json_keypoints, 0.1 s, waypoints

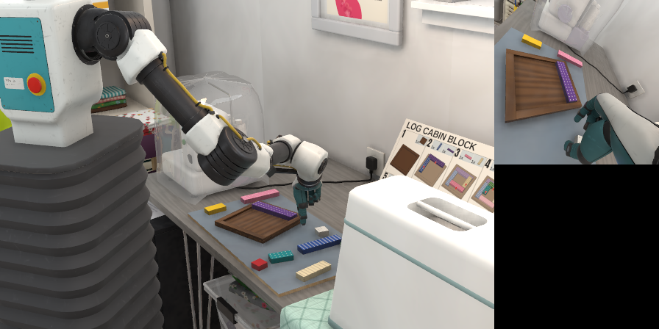R 373 -443 71, -1 -1 -100, 91 42 -1, 22, tips 15 21 124, 15 73 125, 7 43 74, -9 40 66, -21 39 59. Base. Camera -1196 -971 841, 86 37 -35, 38 -92 -5
{"arm": {"points": [373.5, -442.0, 190.7, 353.8, -451.7, 70.8, 392.0, -434.2, 70.5], "thumb": [15.1, 21.0, 124.3], "index": [15.0, 72.7, 125.4], "middle": [6.5, 43.4, 73.8], "ring": [-9.5, 39.8, 65.6], "little": [-21.1, 38.7, 59.3]}, "base": [0.0, 0.0, 0.000]}

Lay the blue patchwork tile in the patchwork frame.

{"arm": {"points": [329.9, -496.8, 177.9, 314.8, -511.9, 57.9, 344.5, -482.0, 57.8], "thumb": [15.2, 20.9, 124.3], "index": [15.0, 72.6, 125.3], "middle": [6.5, 43.5, 74.0], "ring": [-9.5, 40.1, 64.7], "little": [-20.9, 38.7, 59.3]}, "base": [-0.2, 0.1, 0.000]}
